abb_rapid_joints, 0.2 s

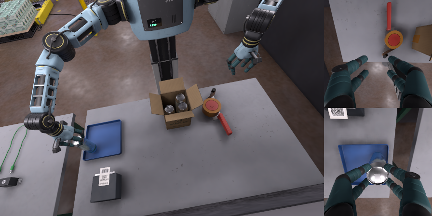R joints 87 55 -116 46 -71 69 -102, 523 -535 167, -1 0 -100, 0 -100 0, 27, tips 19 -23 130, 19 21 130, -19 24 131, -19 -26 131. L joints 113 81 -114 127 -88 87 -45, 375 306 291, 0 0 -100, 0 -100 0, 43, tips 19 29 131, 19 -30 131, -19 -30 131, -19 30 131. Torso joints 872. Base. Camera 839 -77 817, -53 -1 -85, 16 98 -11
T_ROB_R: MoveAbsJ [87.2,55.2,-115.9,46.0,-70.9,69.1,-102.2], vmax, fine, tool0;
T_ROB_R: g_MoveTo 27.1;
T_ROB_R: Set_thumb [19.1,-22.5,129.8];
T_ROB_R: Set_index [18.6,20.8,130.3];
T_ROB_R: Set_middle [-18.6,23.8,130.8];
T_ROB_R: Set_ring [-18.6,-26.1,130.6];
T_ROB_L: MoveAbsJ [112.9,81.0,-113.8,127.1,-87.9,87.0,-44.7], vmax, fine, tool0;
T_ROB_L: g_MoveTo 43.2;
T_ROB_L: Set_thumb [18.6,29.4,130.7];
T_ROB_L: Set_index [18.6,-29.9,131.2];
T_ROB_L: Set_middle [-18.6,-29.9,131.2];
T_ROB_L: Set_ring [-18.6,30.0,131.2];
Set_torso [872.5];
Set_base [0.0,0.0,0.0];

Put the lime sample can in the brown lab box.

T_ROB_R: MoveAbsJ [95.4,60.1,-116.1,55.2,-75.0,74.0,-97.5], vmax, fine, tool0;
T_ROB_R: g_MoveTo 12.1;
T_ROB_R: Set_thumb [18.1,2.5,118.8];
T_ROB_R: Set_index [18.6,-17.2,108.3];
T_ROB_R: Set_middle [-18.6,-16.2,107.8];
T_ROB_R: Set_ring [-18.6,13.9,109.6];
T_ROB_L: MoveAbsJ [113.0,81.4,-113.8,127.4,-88.0,87.1,-44.7], vmax, fine, tool0;
T_ROB_L: g_MoveTo 43.1;
T_ROB_L: Set_thumb [18.6,29.2,131.3];
T_ROB_L: Set_index [18.6,-29.7,131.4];
T_ROB_L: Set_middle [-18.6,-29.7,131.4];
T_ROB_L: Set_ring [-18.6,29.7,131.4];
Set_base [0.0,-0.2,0.0];
